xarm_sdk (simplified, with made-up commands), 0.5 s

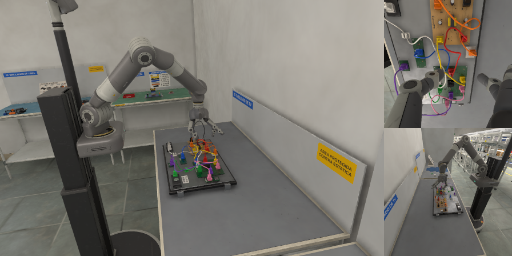R 589 67 190, 0 0 -100, 99 -10 0, 72, tips 0 -20 178, 30 123 158, 0 74 171, -30 126 155. Base. Camera 302 -1188 739, 18 92 -36, 98 -21 -6
arm.set_servo_cartesian([588.9, 66.6, 190.4, 180.0, -0.1, 84.0])
arm.set_gripper_position(399)
arm.move_thumb(0.0, -20.4, 178.2)
arm.move_index(30.3, 123.2, 158.4)
arm.move_middle(0.0, 74.5, 170.7)
arm.move_ring(-30.3, 126.3, 155.4)
base.move(0.0, 0.0, 0.0)

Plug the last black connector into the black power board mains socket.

arm.set_servo_cartesian([557.5, 25.6, 166.2, 168.5, 2.3, 81.1])
arm.set_gripper_position(460)
arm.move_thumb(0.0, -16.6, 176.0)
arm.move_index(30.3, 125.6, 156.1)
arm.move_middle(0.0, 90.2, 171.5)
arm.move_ring(-30.3, 125.9, 155.8)
